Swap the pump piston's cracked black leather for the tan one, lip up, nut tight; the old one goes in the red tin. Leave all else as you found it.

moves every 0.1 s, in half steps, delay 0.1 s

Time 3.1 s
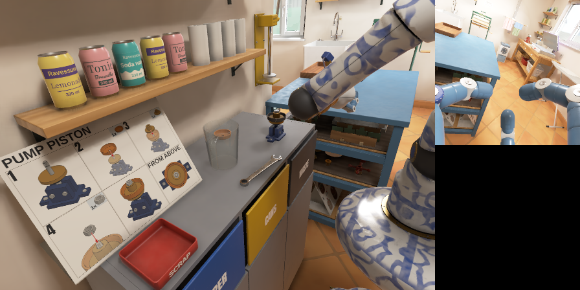C528 R590553426575507566564515425033t500473633i520512633m480512633e597496348

Rt500497500i494496496m506496496 B522532500
Rt500502500i499500500m501500500 B516523499
Ri501501500m499501500 B510513499
hold
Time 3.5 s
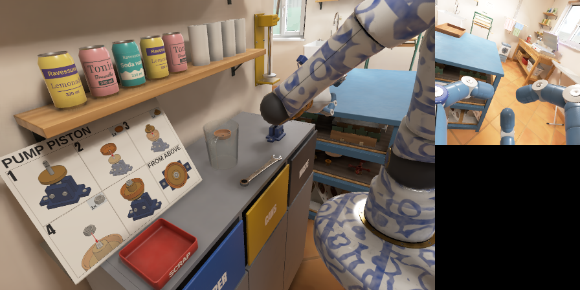C528 R576553422575507566564515425028t500474633i518510631m482510631e580496344

Ri502501501m498501501
hold
hold
hold
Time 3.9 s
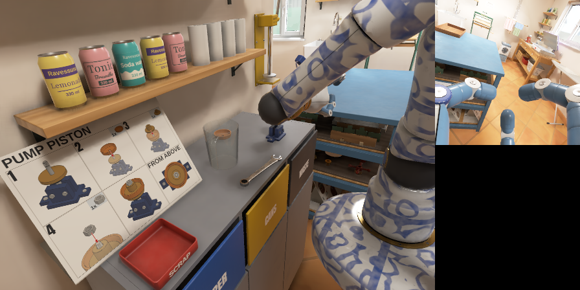C528 R576553422575507566564515425030t500477633i520512633m480512633e579496343

hold
hold
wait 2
R501500502501502504500
R501502502506504513500
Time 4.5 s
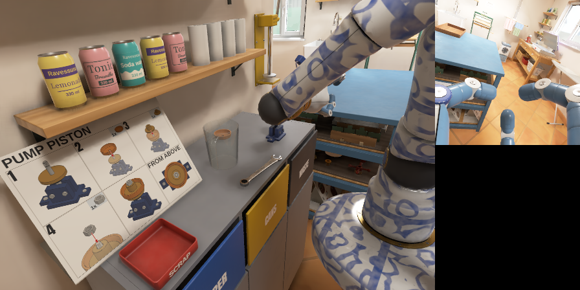C528 R576553422575508566564515425030t500477633i520512633m480512633e579496343

R502504503510506523500
R502506503515510532500e511494511
R502510506518514539500e515494519
R503512508523520548500e517492522
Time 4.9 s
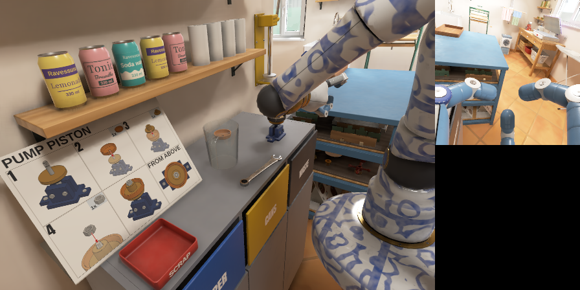C528 R576555423577516562555533423030t500477633i520512633m480512633e580496345

R502514509527526557500e519492524
R502516512531532562500e520492528
R498518514534540565500e520492532
R496520514537548570500e521492537
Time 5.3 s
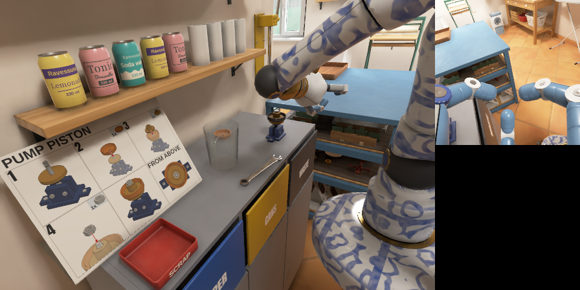C528 R577559425577537551518565426030t500477633i520512633m480512633e584494350

R492522516540556573500e522492541
R488524520541564572500e522494544
R485524522540574570500e518498549
R481524525541584567500e515500552
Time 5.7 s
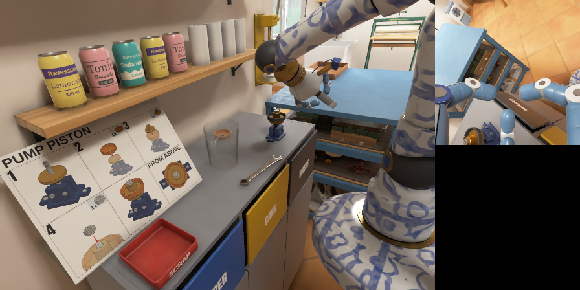C528 R574564427570563533453576455030t500477633i520512633m480512633e589493358

R478524530540594563500
R476524534539602559500
R474522538537608553500
R472520542533612545500e498506552
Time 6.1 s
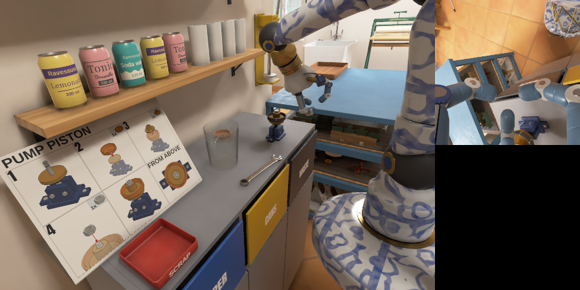C528 R569570433553584511416549524030t500477633i520512633m480512633e591493370

R472520548530616538500e491510550
R471520551528620532500e488512550
R475518555525620526500e487514548
R478516559522618521500e482514545
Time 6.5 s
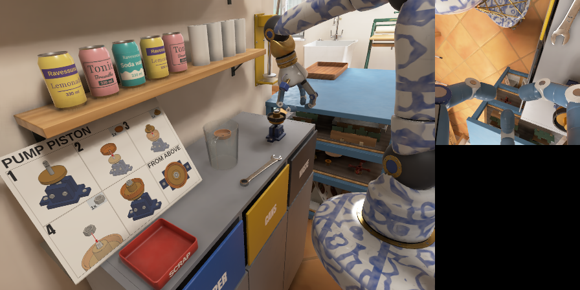C528 R562575443532594493461520590030t500477633i520512633m480512633e590495381

R477516561521616517500e479514542
R480514562520614512500e477516539
R483512562517608509500e475516533
R484508561516602508500e474516528
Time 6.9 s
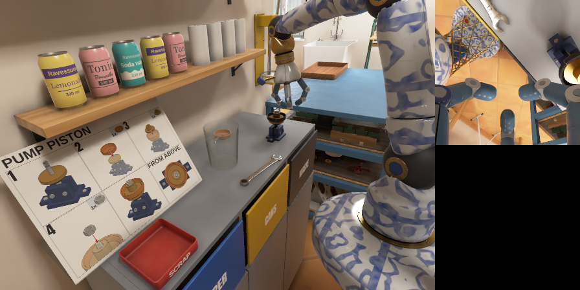C528 R557578455515598488541505591030t500477633i520512633m480512633e586498391

R486506560515596506500e474516525
R489504554514588504500e475516523
R490500551511578504500e475514517
R490498546511570504500e477512513
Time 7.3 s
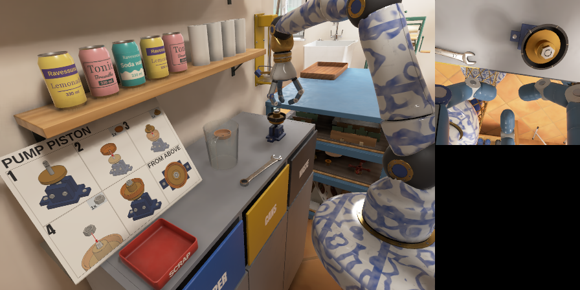C528 R554580468505599491589500545030t500477633i520512633m480512633e580502397

R491498540511562504500e480510511
R493496533510554503500e482510506
R492496529508544501500e484508505
R495496522507532502500e487506503
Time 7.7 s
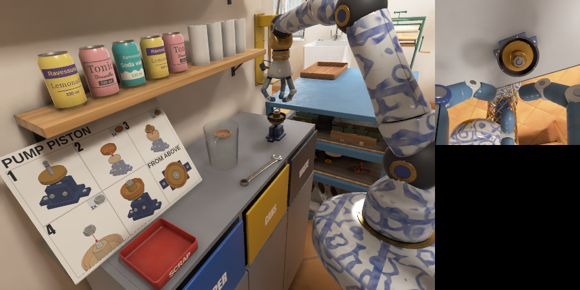C528 R552579476501600497600499503030t500477633i520512633m480512633e575505400

R495496517507522502500
R497498510504514502500
hold
R501500502
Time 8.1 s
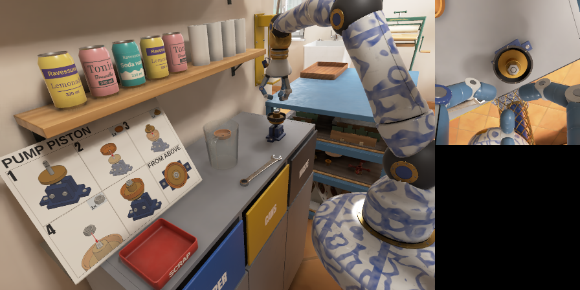C528 R551579479500600500599500488030t500477633i520512633m480512633e573506400

hold
hold
R501512504t500502500i498499500m502499500
R502528512t500503499i497498499m503498499
R502544519t500506496i492495495m508495495
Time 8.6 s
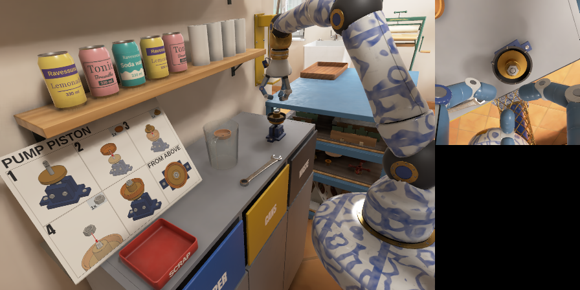C528 R552580480500600500599500488030t500477633i520512633m480512633e573506401

R503552520t500502499i497498499m503498499
R504548515t500499501i501501501m499501501
R503538508
R501526502
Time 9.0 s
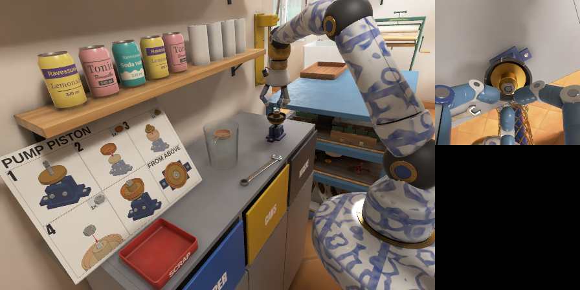C528 R552590483500600500599500488020t500481632i516509631m485509631e571509405

R500518500
R500510500
hold
hold
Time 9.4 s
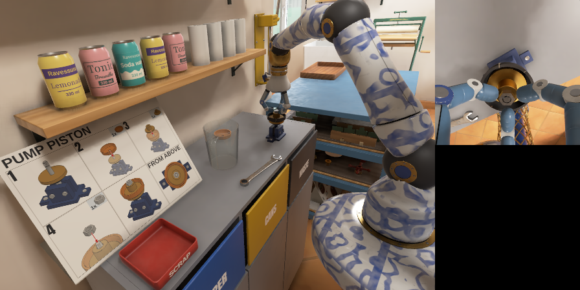C528 R552594483500600500599500488025t500479633i518510632m482511632e571510406

Rt500503500i498499500m502499500
Rt500505500i496498500m504497500
Rt500505500
Rt500504500i496497500m504497500
Rt500499500i496497500m504498500
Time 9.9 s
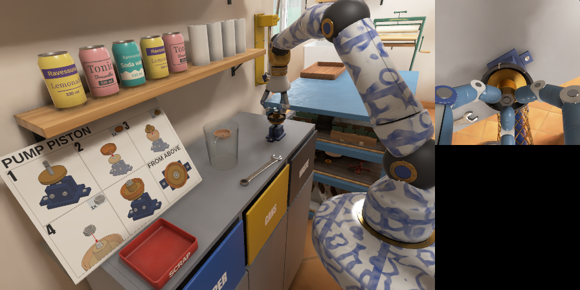C528 R552594483500600500599500488018t500483633i515509632m485509632e571510406

Ri496497500m504498500
Ri500500501m504498500
Rt500505497i495497496m505497496
Rt500513492i485492487m515492487
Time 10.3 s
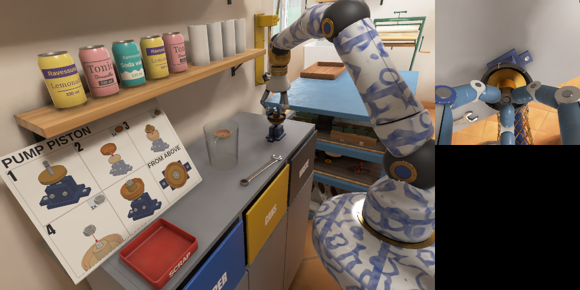C528 R552594483500600500599500488014t500483633i513507633m488506633e571510406

Rt500516489i481489482m518490482
Rt500513491i482490485m517490484
Rt500514491i482490484m518490484
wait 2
R500500500499484498500
R500500500500464497500
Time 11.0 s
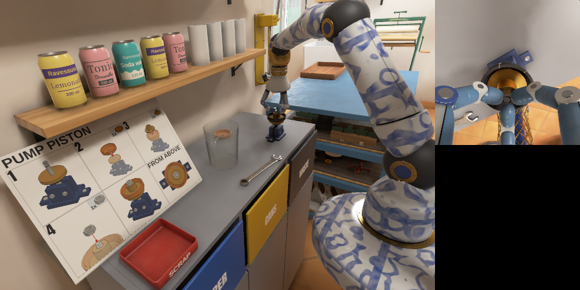C528 R552594483500600500599500489011t500485632i512507632m489507632e571510406

R501500502502432499500
R501500502502404499500t500514490i480489482m519489482
R501500502500390497500t500516488i478487479m521487479
R500500503500386497500t500517488i477487478m522487478
